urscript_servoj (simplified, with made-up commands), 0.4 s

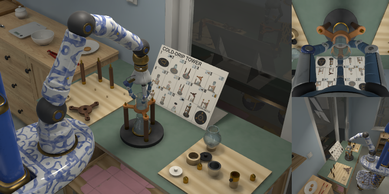R joints 8 23 1 108 0 49 -66, 487 -49 218, -1 0 -100, 50 87 0, 49, tips 0 -31 146, 29 16 146, -29 17 146. Torso joints 578. Base. Camera -562 -1105 1256, 59 57 -57, 69 -72 -1
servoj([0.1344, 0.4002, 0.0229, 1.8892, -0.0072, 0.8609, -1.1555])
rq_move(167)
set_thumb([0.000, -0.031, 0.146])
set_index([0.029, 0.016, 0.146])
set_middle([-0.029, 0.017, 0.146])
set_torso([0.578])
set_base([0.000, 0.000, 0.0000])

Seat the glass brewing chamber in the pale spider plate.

servoj([0.1332, 0.4112, 0.0234, 1.8936, -0.0081, 0.8453, -1.1533])
rq_move(194)
set_thumb([0.000, -0.011, 0.138])
set_index([0.002, 0.003, 0.133])
set_middle([-0.002, 0.003, 0.134])
